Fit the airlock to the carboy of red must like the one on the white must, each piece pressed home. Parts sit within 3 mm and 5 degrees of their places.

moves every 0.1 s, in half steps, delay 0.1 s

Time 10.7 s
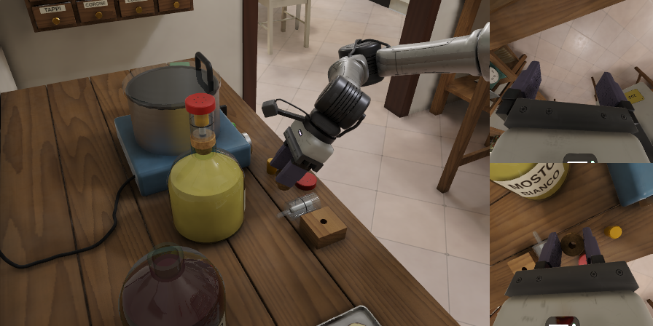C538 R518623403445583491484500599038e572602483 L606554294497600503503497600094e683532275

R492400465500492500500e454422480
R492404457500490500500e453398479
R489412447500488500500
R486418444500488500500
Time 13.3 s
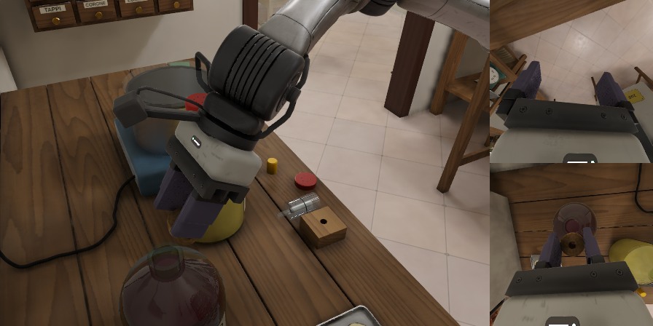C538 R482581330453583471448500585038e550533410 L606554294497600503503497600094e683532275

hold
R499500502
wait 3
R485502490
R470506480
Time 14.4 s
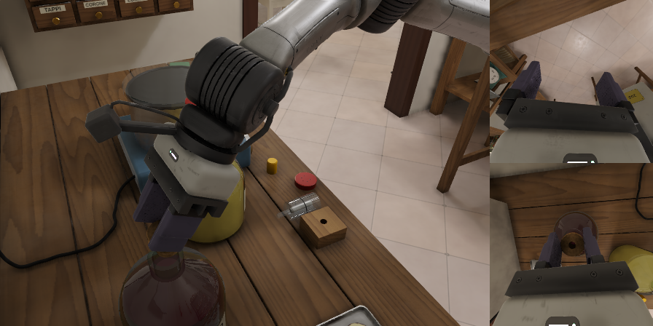C538 R476583326452583471448500585038e550538402 L606554294497600503503497600094e683532275

R500510500
R500512500
R500512500
R500510500
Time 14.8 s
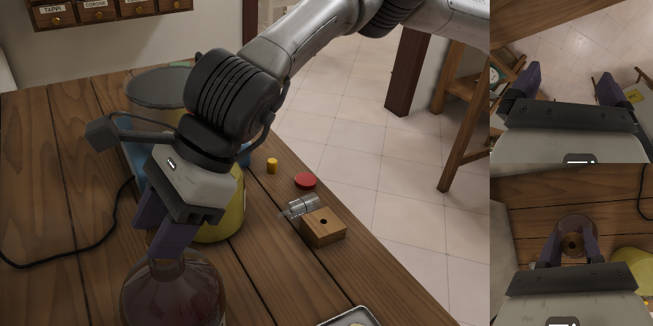C538 R476586326452583471448500585038e550539402 L606554294497600503503497600094e683532275

R502508501
hold
hold
R502514501
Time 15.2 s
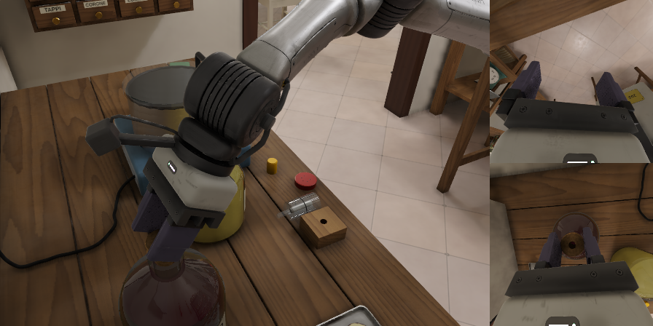C538 R476586326452583471448500585038e550539402 L606554294497600503503497600094e683532275

R502522501
R503528503
R503530505
R506534505
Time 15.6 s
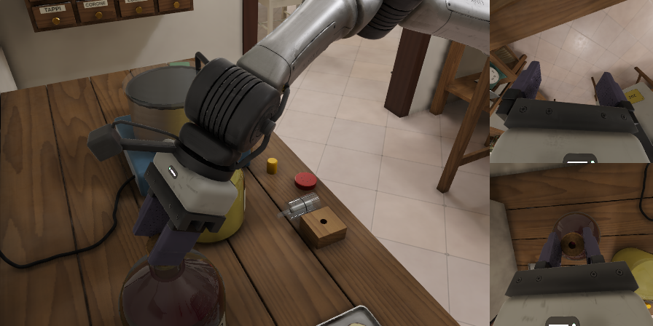C538 R476588326452583471448500585038e550539402 L606554294497600503503497600094e683532275

R508540506
R509544508
R511546509
R511548509
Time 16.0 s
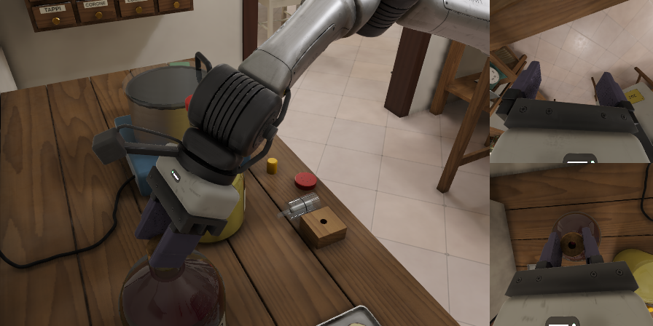C538 R476589326451582470448500585036e549539404 L605554293497600503503497600094e683532275

R509542508
R508528506
R505514504
R500502503
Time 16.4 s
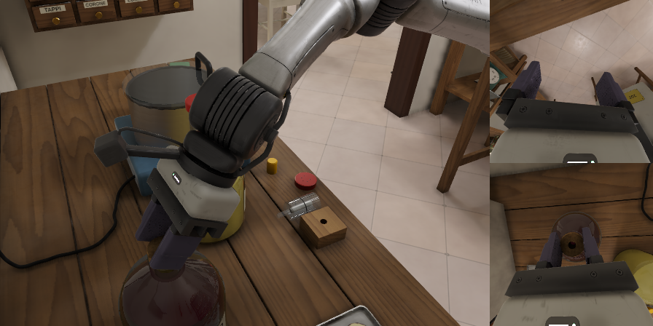C538 R476590326451582470448500585036e549539404 L605554293497600503503497600094e683532275

R499492502503500497500
R499490502
R499488502
hold
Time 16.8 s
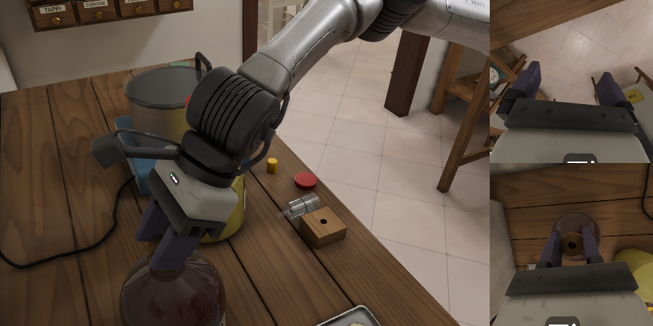C538 R476590326452583471448500585036e550540402 L606554294497600503503497600094e683532275

hold
R497498500
hold
hold
hold
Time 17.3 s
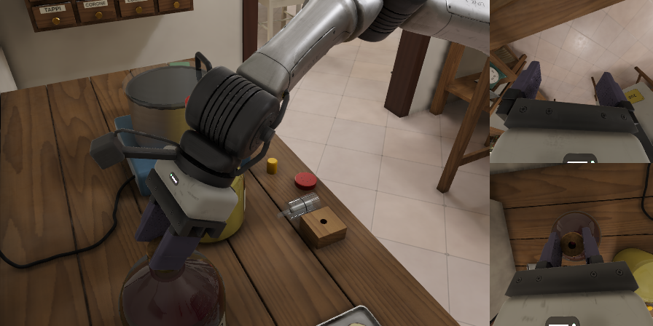C538 R476590326452583471448500585036e550540402 L606554294497600503503497600094e683532275

R498500499
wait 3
R498500499500500500520
hold
hold
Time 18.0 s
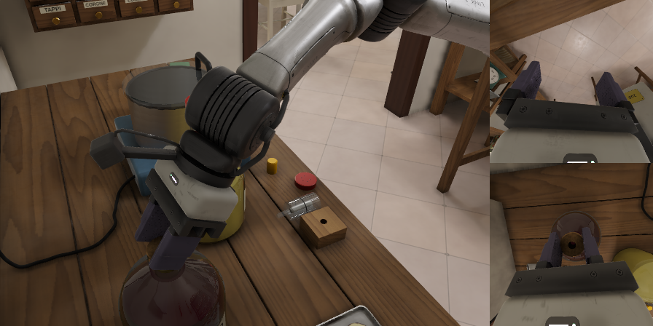C538 R476590326452583471448500585036e550540401 L606554294497600503503497600094e683532275

hold
R500500500
hold
hold
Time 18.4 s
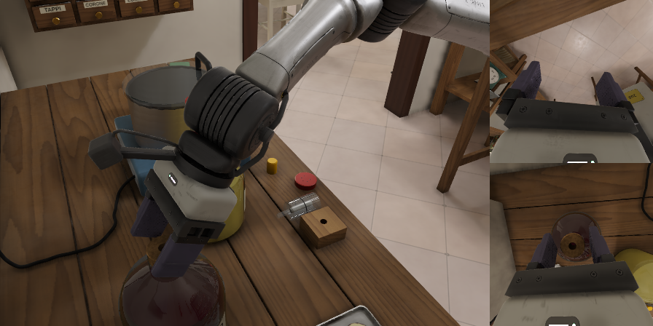C538 R476590326452583471448500585056e550540401 L606554294497600503503497600094e683532275

hold
R509476510
R523456522500498500472
R536454538503488497500
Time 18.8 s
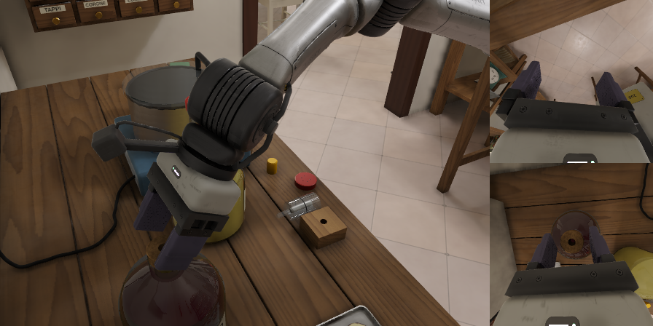C538 R477586327452583471448500585056e550539403 L606554294497600503503497600094e683532275

R544466547505478494500
R541478542506470492500
R531490531506466492500
R526496525508464491500
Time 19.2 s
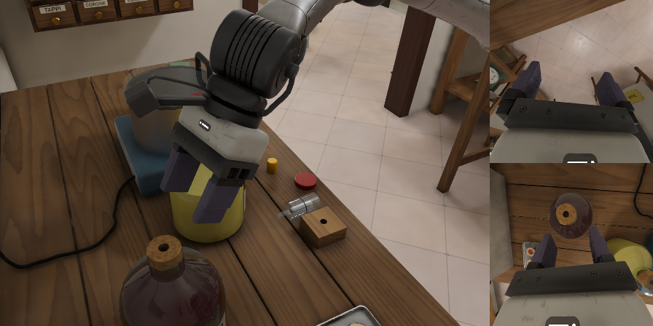C538 R486580336461586466433499574056e550532417 L606554294497600503503497600094e683532275

R523498522508464491500
R523498522508464494500
R522502524509464495500
R522502524509464495500e493516521
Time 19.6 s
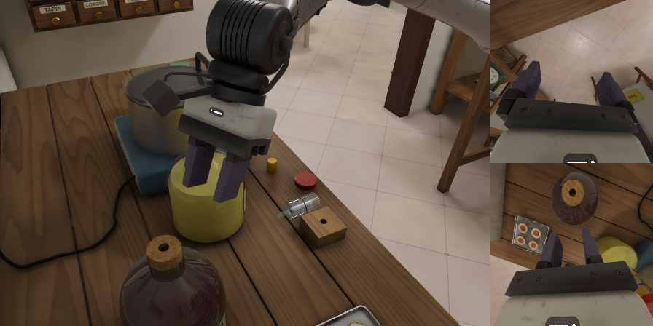C538 R491580341476590463415499553031e549534425 L606554294497600503503497600094e683532275

R522502524509466495500
R522504526509466495500
R521504525509464495500
R521504525510464498500
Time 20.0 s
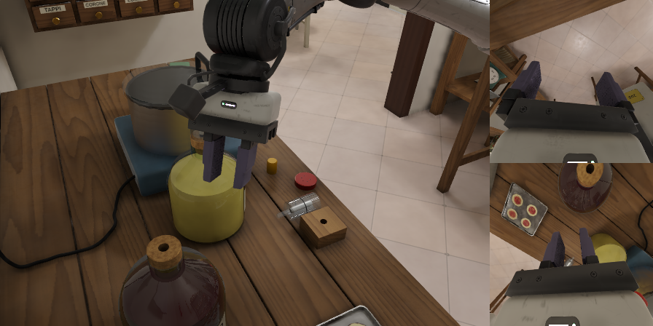C538 R496580347489593465404500529028e548536429 L606554294497600503503497600094e683532275

R521504525510466498500
R521506525510466498500
R521508525511464499500
R521508525511464499500
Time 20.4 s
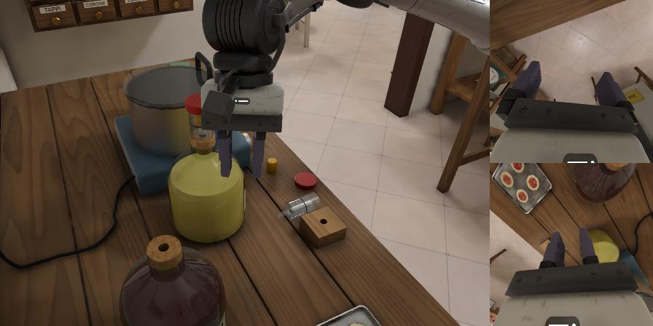C538 R501581352499595470400500502028e548537432 L606554294497600503503497600094e683532275

R518508525510466500500
R518508525510466503500
R518508525510464503500e498510514
R517510527512464502500
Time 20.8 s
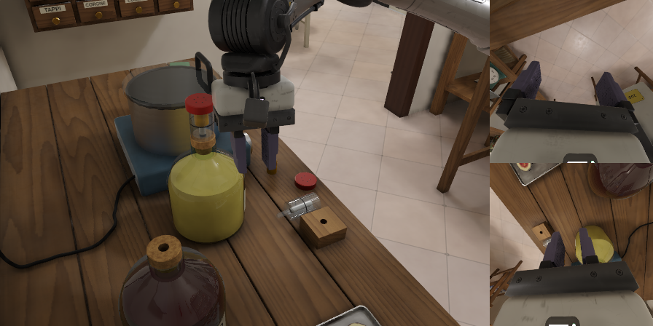C538 R505583358504598479403499475028e548538435 L606554294497600503503497600094e683532275

R517512527512466502500
R516510524509466505500
R516512524509466505500
R515514526509466505500
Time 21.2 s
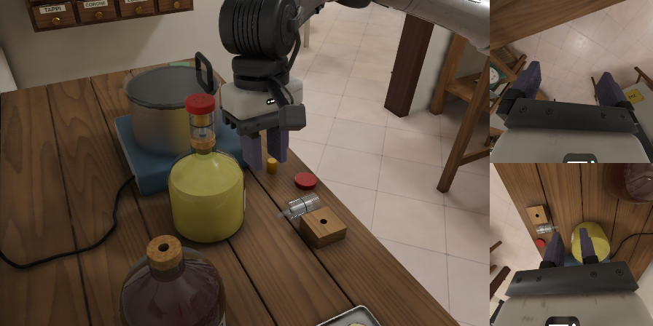C538 R508585363506599488413499450028e548539438 L606554294497600503503497600094e683532275

R516512524509464505500
R515512523508464506500
R514514524508466506500
R514516524506466508500
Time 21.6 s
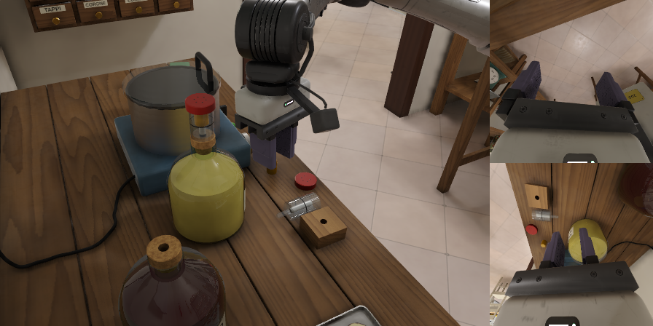C538 R512588369504600495430499429028e549540442 L606554294497600503503497600094e683532275

R512516523506464508500
R511518522506464508500e502514523
R512518520505466509500e501518524
R512518520505466509500e502518525
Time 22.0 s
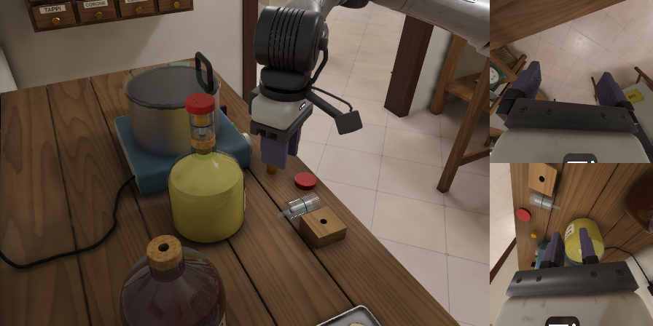C538 R514592374498600501452499412028e549542447 L606554294497600503503497600094e683532275

R511518522505464509500
R509520520504464508500
R509520518502466510500
R507522516501466511500
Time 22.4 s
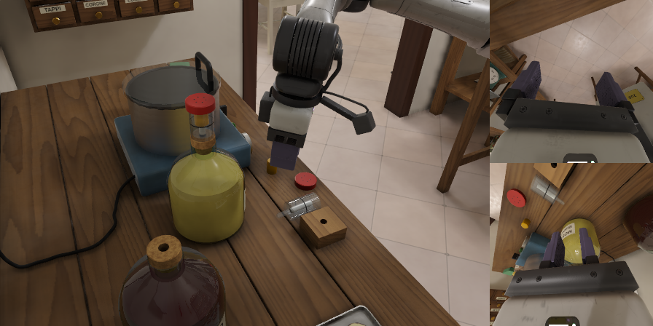C538 R517596378490600502477500403028e550546453 L606554294497600503503497600094e683532275

R507524516501464511500
R506524515502464510500
R505524512500466510500
R504526511498466509500
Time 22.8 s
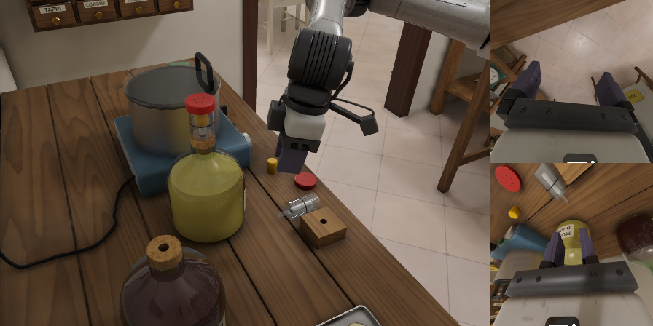C538 R518602381482598499504500400028e551550459 L606554294497600503503497600094e683532275

R505528512500466510500
R504530511498466512500
R501534508497464510500
R499546507496466507500
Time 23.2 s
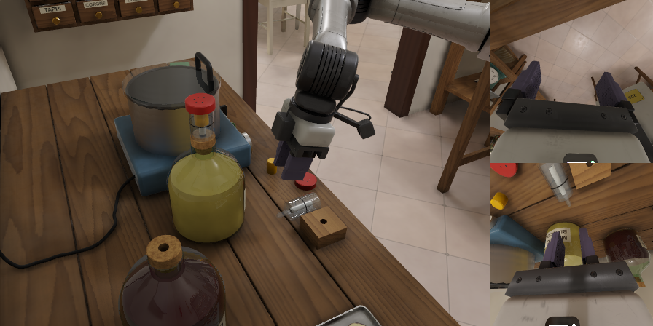C538 R519608384475596492530500405028e553556465 L606554294497600503503497600094e683532275

R496556505496472507500
R493552502498484506500
R493540499499494502500
R493526499
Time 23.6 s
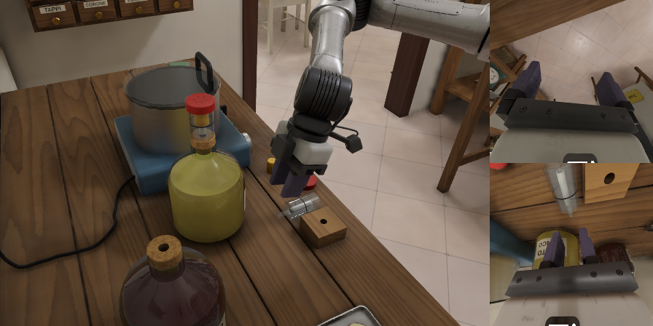C538 R518619385473595486546500411028e554561469 L606554294497600503503497600094e683532275

R496516499
R498506499
hold
hold
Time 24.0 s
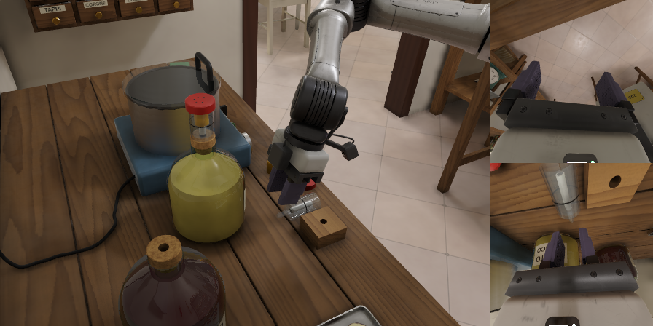C538 R517622384473595485547500411028e554561467 L606554294497600503503497600094e683532275

hold
hold
hold
R501500498
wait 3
R497516497
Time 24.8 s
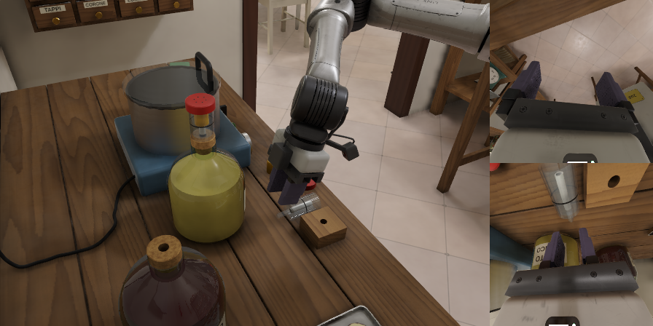C538 R517622384473595485546500411028e554561467 L606554294497600503503497600094e683532275

R495534493500498500500e493486484
R492542491e489480473
R491540492e489484473
R493534496e491492477
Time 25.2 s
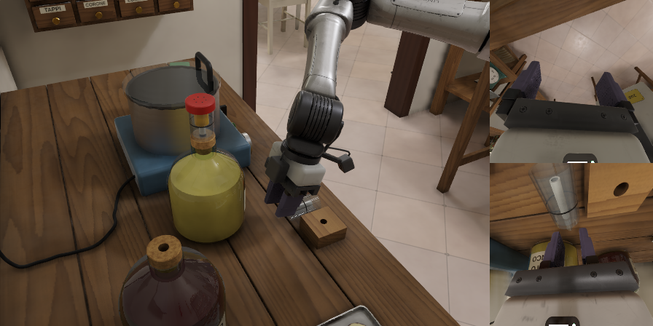C538 R516629383473595485547500412028e552558464 L606554294497600503503497600094e683532275

R494524498e494490485
hold
R498502499
hold
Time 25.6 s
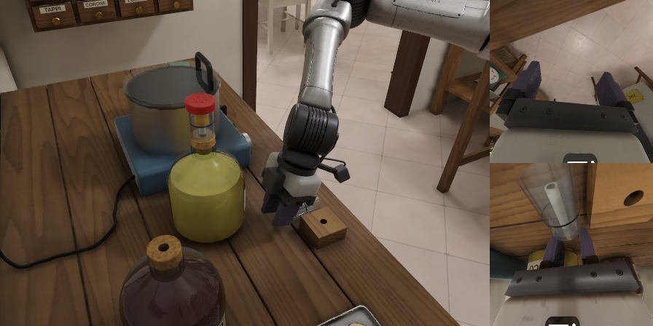C538 R515633382473595485547500412028e551556460 L606554294497600503503497600094e683532275

hold
R500498500500500500480
hold
R500500500
hold
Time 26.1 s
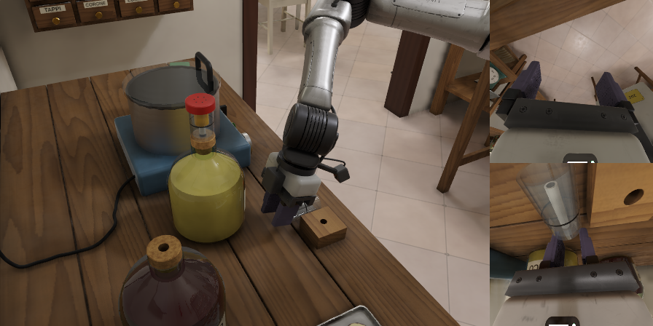C538 R515633382473595485547500412028e551556460 L606554294497600503503497600094e683532275

hold
hold
hold
hold
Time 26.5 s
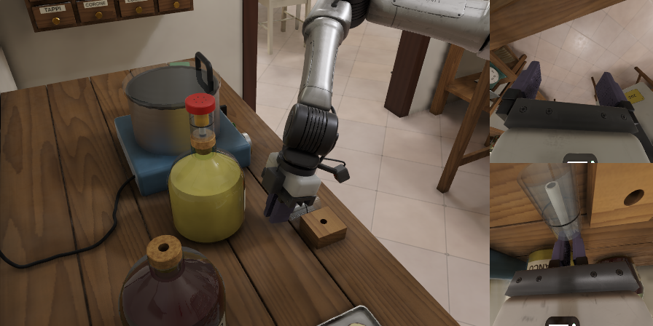C538 R515633382473595485547500412009e551556460 L606554294497600503503497600094e683532275

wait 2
R494498513
R487494525
R485498527
R488502521
R491504514
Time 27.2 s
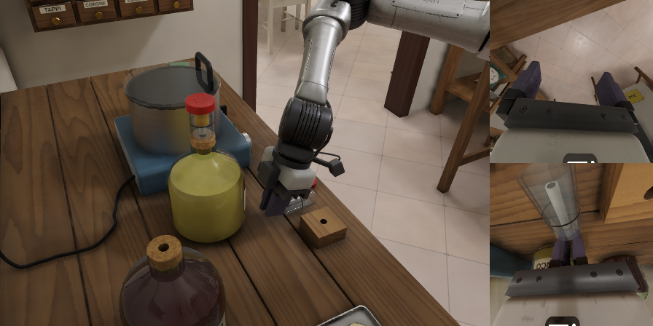C538 R513633386473595485547500412009e552558464 L606554294497600503503497600094e683532275

R495502509
hold
hold
hold
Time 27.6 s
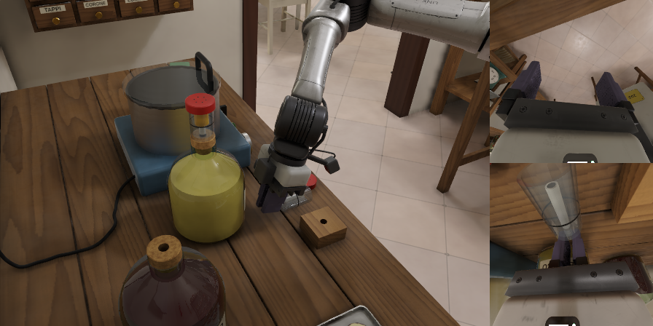C538 R512633389473595485547500412009e553560466 L606554294497600503503497600094e683532275

R500500497500500500540
R500500500500500500540
R500500500500500500540
R500500500500500500540
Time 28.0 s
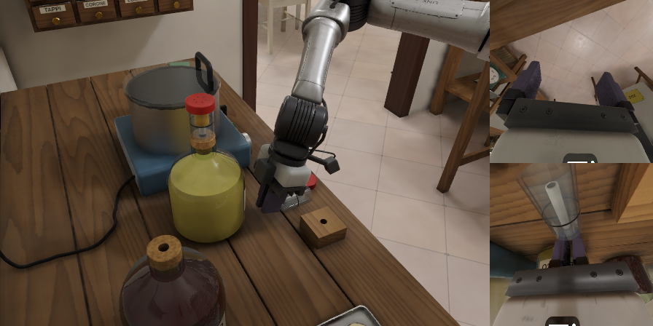C538 R512633388473595485547500412009e553559466 L606554294497600503503497600094e683532275

R500500500500500500540
R500500500500500500540
R500500500500500500534
hold
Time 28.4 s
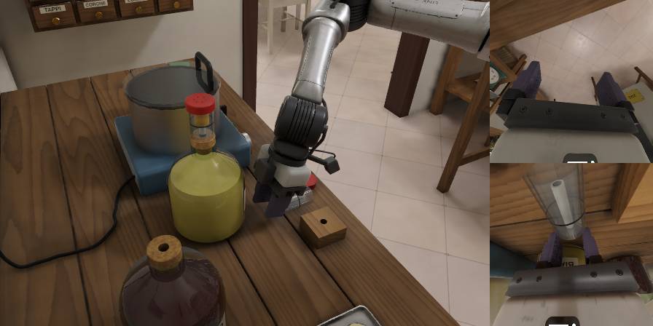C538 R512633388473595485547500412040e553559466 L606554294497600503503497600094e683532275

hold
hold
hold
hold
R515500504499498504500
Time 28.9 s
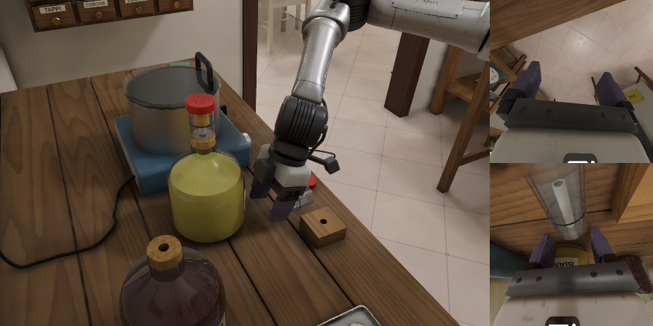C538 R512633388473595485547500412060e553559466 L606554294497600503503497600094e683532275

R529502509496498507500
R540504515494500511500
R544506519494500513500
R542506519494500513500
